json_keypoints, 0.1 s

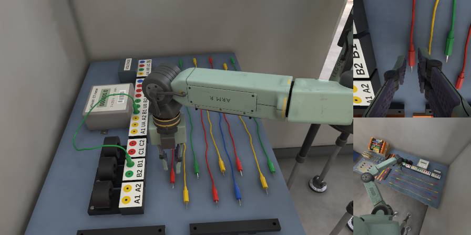R 788 -49 54, 3 6 -100, -93 38 0, 18. Base. Camera 924 365 617, -27 -69 -68, -91 41 -6
{"arm": {"points": [785.2, -56.3, 173.9, 805.9, -55.8, 54.2, 770.9, -41.5, 54.1]}, "base": [0.0, 0.0, 0.000]}

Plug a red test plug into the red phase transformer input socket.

{"arm": {"points": [786.0, -56.2, 168.3, 806.6, -55.8, 48.6, 771.6, -41.5, 48.5]}, "base": [-0.1, 0.2, 0.000]}
